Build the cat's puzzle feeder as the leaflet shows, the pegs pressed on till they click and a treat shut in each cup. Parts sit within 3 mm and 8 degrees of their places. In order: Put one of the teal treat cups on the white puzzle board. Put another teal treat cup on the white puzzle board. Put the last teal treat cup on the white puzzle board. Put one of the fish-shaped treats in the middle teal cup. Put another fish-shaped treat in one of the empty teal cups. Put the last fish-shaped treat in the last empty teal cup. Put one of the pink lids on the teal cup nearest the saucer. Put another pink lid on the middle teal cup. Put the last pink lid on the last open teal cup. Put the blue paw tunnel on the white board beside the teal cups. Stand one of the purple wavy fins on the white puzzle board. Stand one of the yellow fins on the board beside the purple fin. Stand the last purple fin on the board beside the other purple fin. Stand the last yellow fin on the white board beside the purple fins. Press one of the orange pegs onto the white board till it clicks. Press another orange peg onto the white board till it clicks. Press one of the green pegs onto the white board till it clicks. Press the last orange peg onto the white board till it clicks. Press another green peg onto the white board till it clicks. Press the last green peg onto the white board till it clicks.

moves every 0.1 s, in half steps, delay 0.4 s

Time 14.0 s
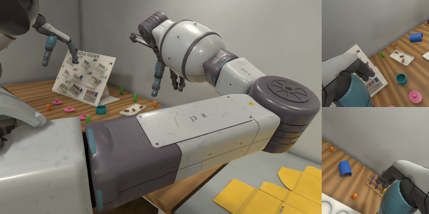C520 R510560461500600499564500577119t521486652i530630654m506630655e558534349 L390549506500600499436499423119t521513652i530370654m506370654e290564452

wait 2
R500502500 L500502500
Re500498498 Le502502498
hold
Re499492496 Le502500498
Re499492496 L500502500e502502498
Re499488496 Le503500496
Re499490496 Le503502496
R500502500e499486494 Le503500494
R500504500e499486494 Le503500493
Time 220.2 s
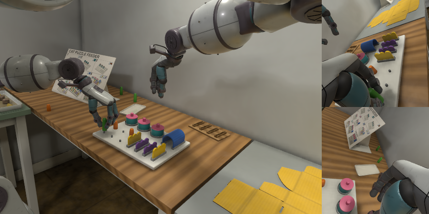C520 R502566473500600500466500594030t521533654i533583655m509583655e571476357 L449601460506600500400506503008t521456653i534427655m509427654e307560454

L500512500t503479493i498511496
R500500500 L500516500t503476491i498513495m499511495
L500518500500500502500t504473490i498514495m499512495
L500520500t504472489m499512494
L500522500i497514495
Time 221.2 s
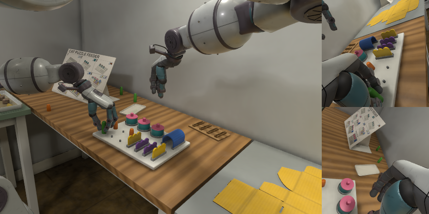C520 R502566473500600500466500594030t521533654i533583655m509583655e571476357 L448605460506600497400506503006t521455653i534428654m508428653e306560453

L502508500
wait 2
L502504500t502481493i498510496m500508496
L502502500t501494498i499503499m500502499
L502502500t500501500i500499500m500499500
hold
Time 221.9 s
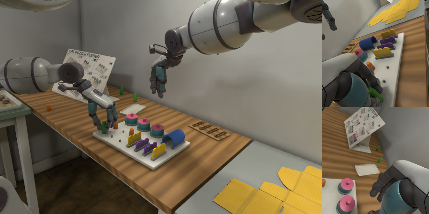C520 R502566473500600500466500594030t521533654i533583655m509583655e571476357 L448605460506600497400506503007t521455653i534428654m508428653e306560453

Li500499500m500499500
L500500500t500500499i500499500m500499500
L500496500t500503500i500496500m500496500
L500488500t500508500i500492500m500491500
L500470500t500510501i499490500m501488501
L500454500500498500500t501507500i499494500m501493501
L498432500500488500500i499498500m501498501e504500501
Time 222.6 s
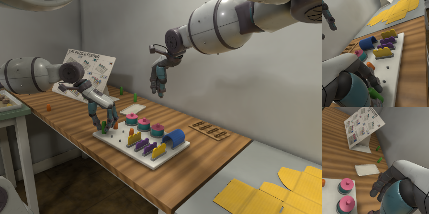C520 R502566473500600500466500594030t521533654i533583655m509583655e571476357 L448604460506600497400506503011t521458653i535426655m508427654e307560453

L489418504500478500500m500501500e499502496
L463424522500472500500e472488495
L435448541500470500500
L419476554502468500500
L410502558502466500500
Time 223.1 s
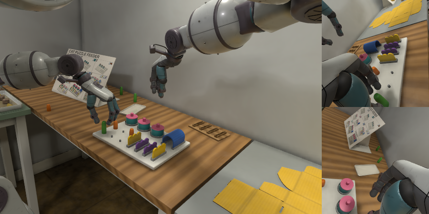C520 R502566473500600500466500594030t521533654i533583655m509583655e571476357 L448594460506600498400506499031t521467653i534416655m509416655e307559455

L405516560500468502500
L405516562502468502500
L407516560502468500500
L408516558502468500500
L407516560502466502500
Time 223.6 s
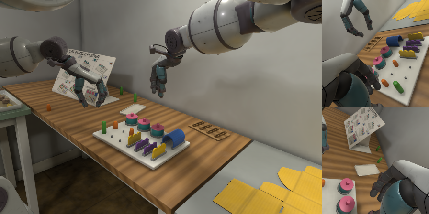C520 R502566473500600500466500594030t521533654i533583655m509583655e571476357 L431583471507600500404507471030t522467653i534416655m509416654e291551450

L407516562502466502500e447456460
L407516560502468500500e453460457
L407516560502468502500
L407518560502468502500
L409516560502468502500
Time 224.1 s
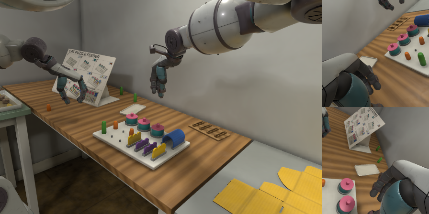C520 R502566473500600500466500594030t521533654i533583655m509583655e571476357 L406587488506600502417506444030t522467653i534417655m509416654e270535442

L407518560502468502500
L412518557502468502500
L424524549502470502500
L440532538502476502500
L463536524502484502500
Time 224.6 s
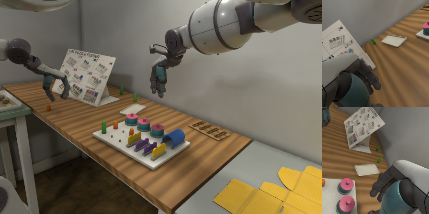C520 R502566473500600500466500594030t521533654i533583655m509583655e571476357 L381591504505600504437506422030t522467653i534417655m509416654e259525431

L482534511502492502500
L495522503
L500508500
hold
hold
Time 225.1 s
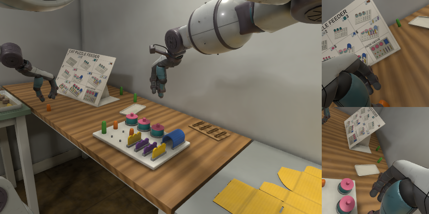C520 R502566473500600500466500594030t521533654i533583655m509583655e571476357 L363598516503600505457506410030t522467653i534417655m509416654e258528422

L502522502
L504540503
L502544502
L500534502
L500520500
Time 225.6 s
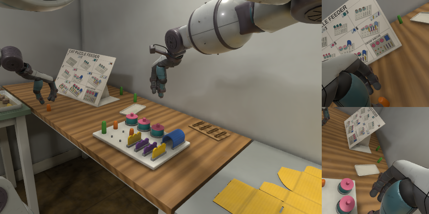C520 R502566473500600500466500594030t521533654i533583655m509583655e571476357 L363601516502600506458506410030t522467653i534417655m509416654e259530420

hold
hold
hold
L500502500i500502500m500502500
L500502500498498500500t500497501i500505500m500505500
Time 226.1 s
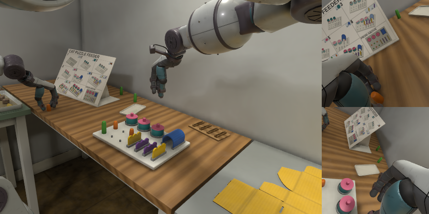C520 R502566473500600500466500594030t521533654i533583655m509583655e571476357 L363609517502600506458506410030t522467653i534417655m509416654e262535419

hold
L502500500t500496500i500505500m500505500
Lt500495500i500505500m500505500
Lt500495500i500505500m500505500
Lt500496500i500505500m500505500
Lt499495500i500505500m500505500
Lt499495500i500505500m500505500
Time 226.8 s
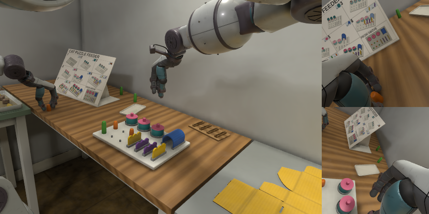C520 R502566473500600500466500594030t521533654i533583655m509583655e571476357 L363609517503600505459505409022t522464653i534422655m509421654e263536419

Lt499500500m500500499
Lt501489496i499505498m500505497
Lt502478492i498509496m499510495
Lt503476492i498509496
Lt502480493
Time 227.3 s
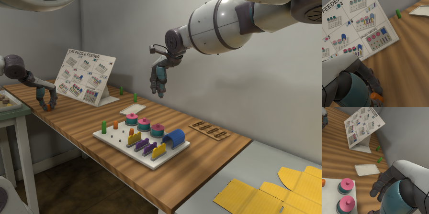C520 R502566473500600500466500594030t521533654i533583655m509583655e571476357 L363609517503600505459506409011t521460654i534428655m509428655e263536419

L500500500
hold
hold
L502480498e493486507
L509456496e488478512
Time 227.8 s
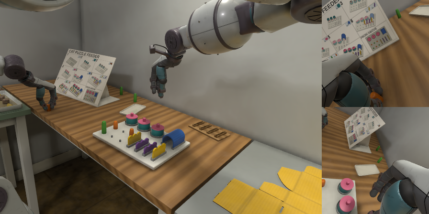C520 R502566473500600500466500594030t521533654i533583655m509583655e571476357 L363609517502600505459506409008t521457653i534430654m509428654e263536419

L526436491t503479493i498510496m499511495
L546434480t502481494m500510496
L570436472t502480493m500511495
L588452464t503477492i497511496m499512495
L599468459t503474490i497513495m499513493
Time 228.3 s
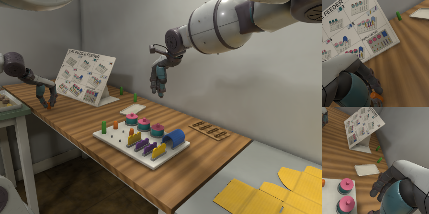C520 R502565473500600500466500594030t521533654i533583655m509583655e571475357 L364605516503600505458506409007t522457653i534430654m509428654e261533420

L603478460500500500500t503473490m499514494
L603486458
L602490454
L601490448
L598490445e592568507
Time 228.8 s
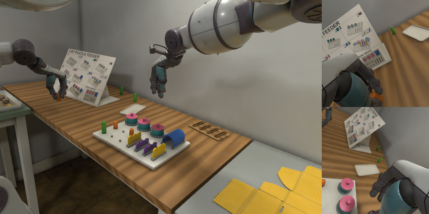C520 R502566473500600500466500594030t521533654i533583655m509583655e571476357 L383591508502600505459506409007t522456653i534430654m508429654e270542426

L595492440500498500500e593562503
L593492436
L590490433
L587492429
L583492424
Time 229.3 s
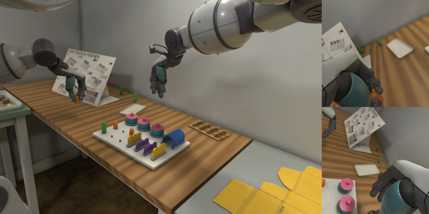C520 R502566473500600500466500594030t521533654i533583655m509583655e571476357 L410587496503600506459506409006t522456653i534430654m509429655e293563429

L582492422e591538480
L578498421e586534475
L576506421e581528468
L574524422498500502500e570524460
L566538431e554518459
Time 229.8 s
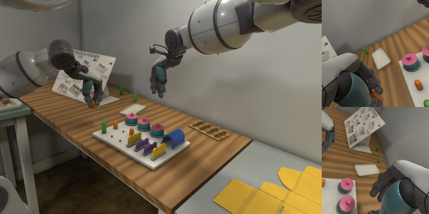C520 R502566473500600500466500594030t521533654i533583655m509583655e571476357 L434585477503600506460506408006t522456653i534430654m509429655e319577425

L548554448e527512462
L531560467e504506470
L515554485500498498500e491502482
L505540495
L500522498i496514495m499514493
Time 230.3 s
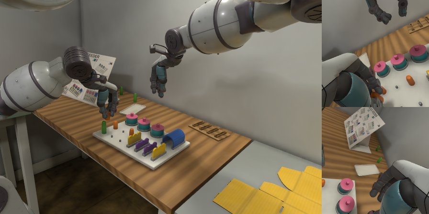C520 R502566473500600500466500594030t521533654i533583655m509583655e571476357 L454589457502600505461506408006t522456653i534430654m509429655e339585417

hold
hold
hold
L498502500
L498504502
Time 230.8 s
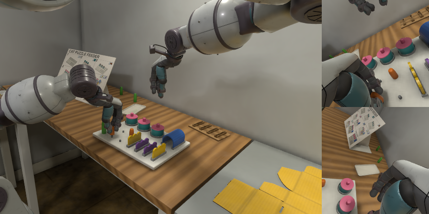C520 R502566473500600500466500594030t521533654i533583655m509583655e571476357 L459600452502600505461506408007t522456653i534430654m509429655e339585412

L498506502500502502500
L500508502
L500510500
L500512500
L498514500
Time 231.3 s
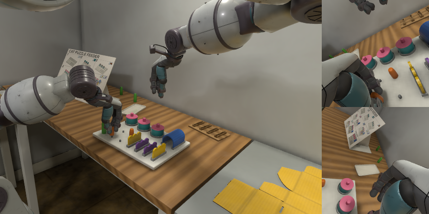C520 R502566473500600500466500594030t521533654i533583655m509583655e571476357 L458601452502600505461506408007t522456653i533429655m509429655e338585412

L498516500
L498518500
L498520500
L500520500
hold
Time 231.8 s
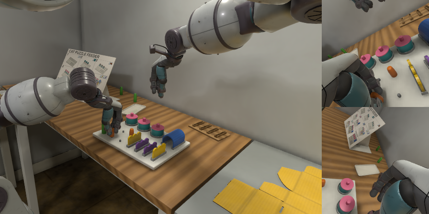C520 R502566473500600500466500594030t521533654i533583655m509583655e571476357 L458603452502600506460506408007t522456653i533430655m509429654e337585412

L498512500
L498506500
hold
hold
hold
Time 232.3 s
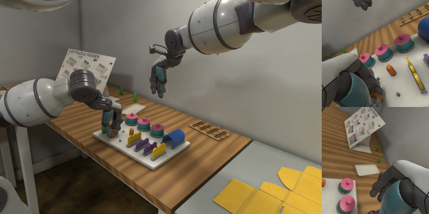C520 R502566473500600500466500594030t521533654i533583655m509583655e571476357 L458604452502600506461506408007t522456653i533430655m509429654e337585411

hold
L498504500t502477491i498512495m499512494
L498502500t501490497i499505498m500505498
Lt500501500i499500500m501500500
L500500500i499499500m500499500
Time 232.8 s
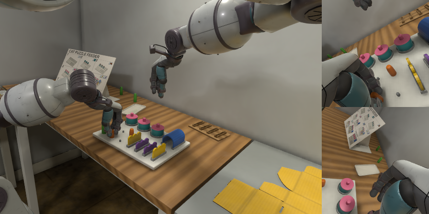C520 R502566473500600500466500594030t521533654i533583655m509583655e571476357 L458604452502600506460506408007t522456653i533430655m509429654e337585411

Lt500501500
Li500499500m500499500
L498496500t500502500i500498500m500498500
L500488500t500506500i500493500m500493500
L500472502t499510500i500488499m500489499
L501456508t499507500e517500517
L503444529i500495500m501496500e524498533
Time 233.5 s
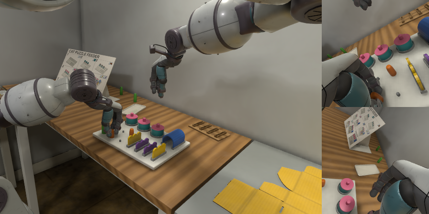C520 R502566473500600500466500594030t521533654i533583655m509583655e571476357 L458604452502600505460505408011t522459653i534427655m509426655e337585411

L504436554i500500501e532496545
L505446580i500502500e532494555
L506464597e527492562
L507480605e519488563
L508492609e513484561
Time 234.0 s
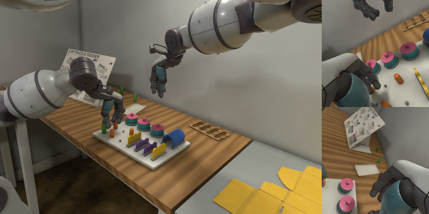C520 R502566473500600500466500594030t521533654i533583655m509583655e571476357 L459593456502600506460506408031t521467653i534415654m509416654e340585415

L508500609e508484556
L506506609500500498500e507484552
L506506609e507482552
L508506609e509480552
L508508609502500498500
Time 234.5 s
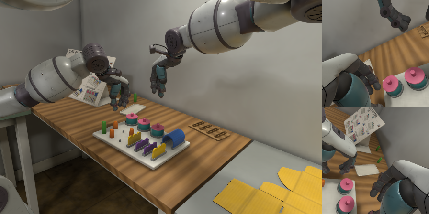C520 R502566473500600500466500594030t521533654i533583655m509583655e571475357 L461586483501600505460505408030t521467653i534417654m509416654e347582431

L506508611
L506508609
L508508609
L508510609
L506508611e517470552
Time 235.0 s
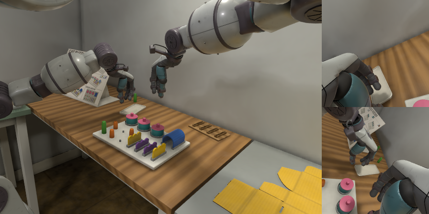C520 R502566473500600500466500594030t521533654i533583655m509583655e571476357 L463588513501600505460505408030t521467653i534417654m509416654e351577446

L506508609e517468552
L506508609
L508512607
L509512603503502496500
L508512589
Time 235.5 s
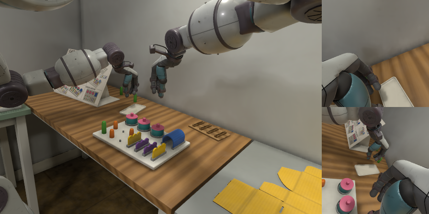C520 R502566473500600500466500594030t521533654i533583655m509583655e571476357 L465590542501600505460505408030t521467653i534417654m509416654e357570459

L505514574502500498500
L502514555
L501514537
L501510516
L501506504
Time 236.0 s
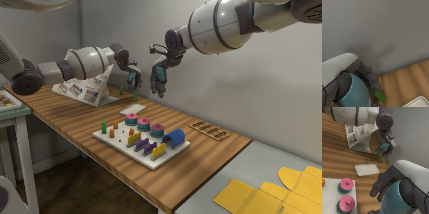C520 R502566473500600500466500594030t521533654i533583655m509583655e571476357 L467593569502600505459505409030t521467653i534417654m509416654e365561472

hold
hold
L504518501
L506536503
L504550503
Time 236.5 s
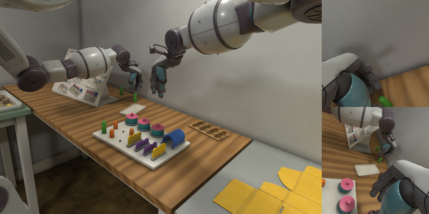C520 R502566473500600500466500594030t521533654i533583655m509583655e571476357 L467595576502600505460506409030t521467653i534417654m509416654e368558475

L502550502
L500544500
L498532500
L500516500
hold
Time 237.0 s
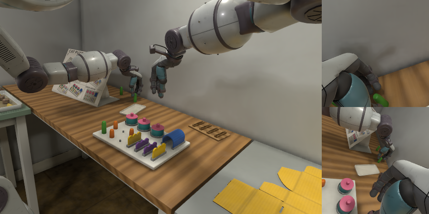C520 R502566473500600500466500594030t521533654i533583655m509583655e571476357 L468603577502600505460506409030t521467653i534417654m509416654e370559474

L500500500
hold
Lt500499500i500501500m500502500
Lt500496500i500504500m500505500
L500502502
Lt500496500i500504500m500505500
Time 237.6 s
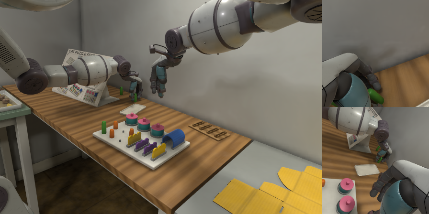C520 R502566473500600500466500594030t521533654i533583655m509583655e571476357 L468609577502600506460506409030t521467653i534417654m509416654e370560473

Lt500496500i500504500m500505500
Li500504500m500505500
Lt500497500i500504500m500505500
Lt500496500i500504500m500505500
Li500504500m500505500
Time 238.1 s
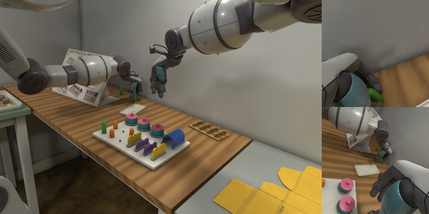C520 R502566473500600500466500594030t521533654i533583655m509583655e571476357 L468609577502600506460506409021t521463653i534422654m509422654e370560473

Lt500501500i500505500m500501500
Lt500494498i499502499m499503498
Lt502483495i498506498m499508496
Lt503474491i498509496m499511494
L500496500t502480494i499508497m499509496
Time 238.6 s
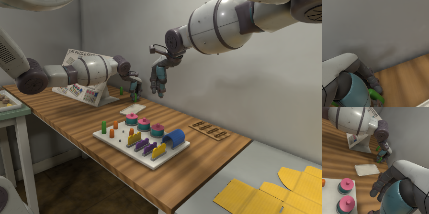C520 R502566473500600500466500594030t521533654i533583655m509583655e571476357 L468609577502600506460506409012t521460653i534427655m510428655e371560473

L498480498i499510497m499509496
L498460491e482496507
L495442471500502500500
L490434447t502480493i498510496m499510496
L486444422500502500500
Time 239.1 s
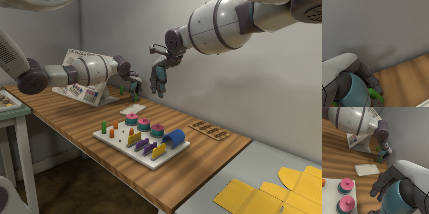C520 R502566473500600500466500594030t521533654i533583655m509583655e571476357 L468609577502600506460506409008t522457653i534427654m509430654e370560473

L483458405t502477492i497512495m499510495
L481478395t502475491i497513495m500511495
L481488393498502502500t502473490i497514495
L482496391
L482500391498502502500t502474490
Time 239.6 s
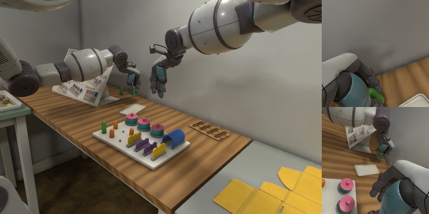C520 R502566473500600500466500594030t521533654i533583655m509583655e571476357 L465594564503600507458508409007t522457653i534427654m508431654e363562471

L484502389e461526450
L488504388498502502500e464522451
L492502389498502502500e473522448
L497504387498502502500e479524447
L501504386498502502500
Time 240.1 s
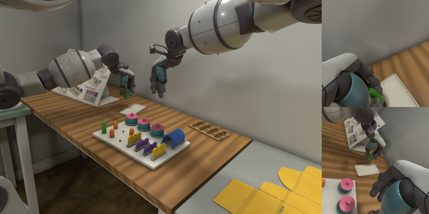C520 R502566473500600500466500594030t521533654i533583655m509583655e571476357 L460591535503600507457507410007t522456653i534427655m509431654e351571457

L503504387498502502500
L508500390
L513502388498502500500
L515504389e503518450
L519504390500502502500e509516451
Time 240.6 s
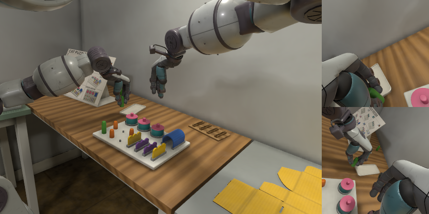C520 R502566473500600500466500594030t521533654i533583655m509583655e571476357 L459591505503600506456507411007t522456653i534427655m509431654e343578443

L521504390e516516448
L522504390498502502500
L520514392498504502500
L521516398t501475490i497515494
L518526414
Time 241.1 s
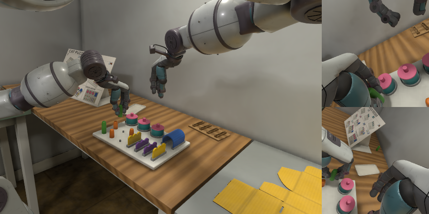C520 R502566473500600500466500594030t521533654i533583655m509583655e571476357 L462591475504600506454507411007t522456653i534427655m509431654e343583428

L513532431
L508534457e490502478
L504532478
L501518494
L500508498498502500500
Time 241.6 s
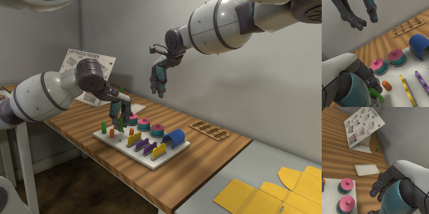C520 R502566473500600500466500594030t521533654i533583655m509583655e571476357 L467596449503600506453507412007t522456653i534427654m509431654e347586412

hold
hold
hold
L498500502502500498500
L496502501505500497500
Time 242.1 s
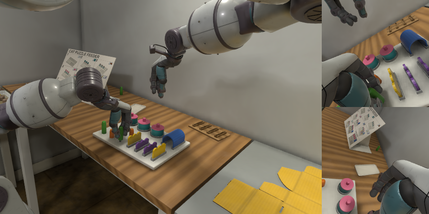C520 R502566473500600500466500594030t521533654i533583655m509583655e571476357 L468601445503600505452506412007t522456653i534427654m509431654e345587409

L496508501
L498512500
L500512500
L500512500
L500516500
L500520502
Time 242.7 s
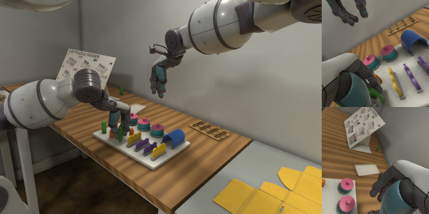C520 R502566473500600500466500594030t521533654i533583655m509583655e571476357 L468602445505600507452508412007t522456653i534427654m509431654e343586409

L500522502
hold
L500514500t503474490i497513495m499512494
L500512500
L500508500
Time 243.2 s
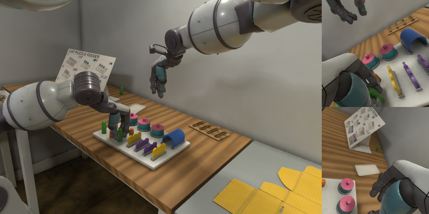C520 R502566473500600500466500594030t521533654i533583655m509583655e571476357 L468603445505600507452509413007t522457652i534427654m509431654e342586408

L500506502
hold
hold
L500504502t502484495i499509498m499507497
L500502502t500497499i500502499m500501499
Lt500501500i500499500m500499500
